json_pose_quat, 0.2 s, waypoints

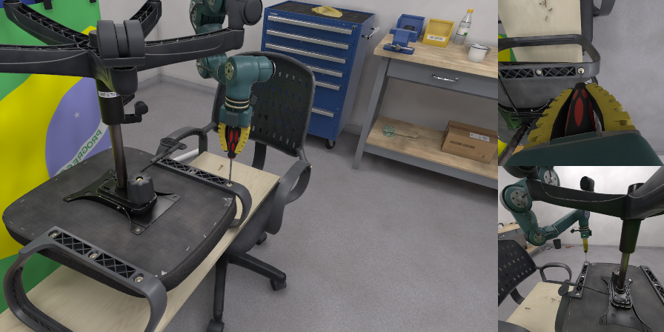R 116 -158 888, -3 -5 -100, 98 21 -4, 15. Base. Camera 529 -955 1425, -34 76 -55, 89 45 7
{"arm": {"position": [0.116, -0.158, 0.888], "rotation": [0.004, 0.627, 0.778, -0.026], "gripper": 0.015}, "base": [0.000, 0.000, 0.000]}

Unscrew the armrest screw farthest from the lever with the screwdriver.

{"arm": {"position": [0.116, -0.160, 0.884], "rotation": [0.018, 0.409, 0.912, -0.031], "gripper": 0.003}}
